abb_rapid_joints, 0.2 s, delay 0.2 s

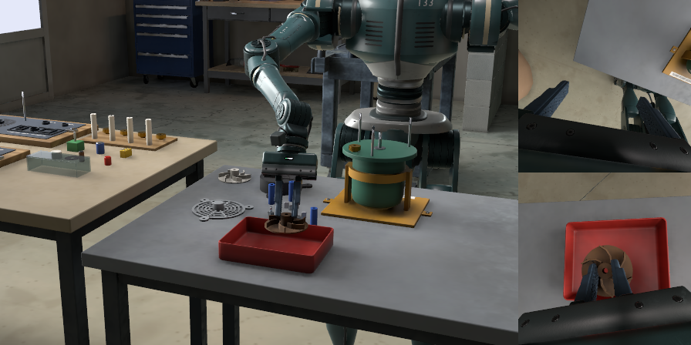R joints 74 20 -90 50 -115 50 34, 699 -173 85, 50 4 -87, 9 -100 0, 22. L joints 18 110 -8 128 112 -87 33, 299 373 310, 0 0 -100, 0 -100 0, 110. Torso joints 427. Base. Camera 2080 114 599, -93 -23 -29, -24 97 0
T_ROB_R: MoveAbsJ [74.1,19.9,-90.4,50.0,-114.8,49.9,34.0], vmax, fine, tool0;
T_ROB_R: g_MoveTo 22.1;
T_ROB_L: MoveAbsJ [17.9,110.1,-7.6,128.2,111.8,-86.7,33.2], vmax, fine, tool0;
T_ROB_L: g_MoveTo 110.0;
Set_torso [426.9];
Set_base [0.0,0.0,0.0];

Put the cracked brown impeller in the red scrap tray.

T_ROB_R: MoveAbsJ [73.6,18.0,-90.0,46.3,-113.8,49.1,31.8], vmax, fine, tool0;
T_ROB_R: g_MoveTo 0.0;
T_ROB_L: MoveAbsJ [17.9,110.1,-7.6,128.1,111.8,-86.7,33.2], vmax, fine, tool0;
Set_base [0.1,0.0,0.0];
